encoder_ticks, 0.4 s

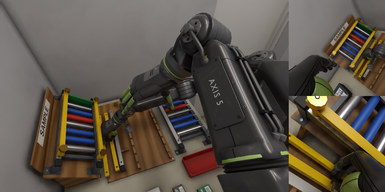R joints 60 3 -49 41 40 -46 3, 696 -28 42, 10 5 -99, 90 43 11, 10, tips 16 41 120, 24 66 126, 6 66 125, -10 40 66, -21 39 59. L joints 124 32 -82 101 89 -97 69, 454 92 460, 0 0 -100, -100 0 0, 96, tips 15 12 123, 21 -106 124, 4 -106 125, -13 -107 122, -28 -104 102. Torso joints 464. Base. Camera 407 378 782, 14 -70 -70, -99 -13 -6
2729,2078,1491,2514,2504,1528,2078,10,16,41,120,24,66,126,6,66,125,-10,40,66,-21,39,59,3463,2411,1115,3197,3061,945,2831,96,15,12,123,21,-106,124,4,-106,125,-13,-107,122,-28,-104,102,464,0,0,2048

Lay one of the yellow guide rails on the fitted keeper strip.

2722,2080,1490,2520,2498,1533,2083,18,15,31,125,24,61,125,6,61,125,-10,40,66,-21,39,59,3461,2410,1114,3193,3060,947,2828,96,15,12,123,21,-106,124,4,-106,125,-13,-107,122,-28,-104,102,464,0,0,2048
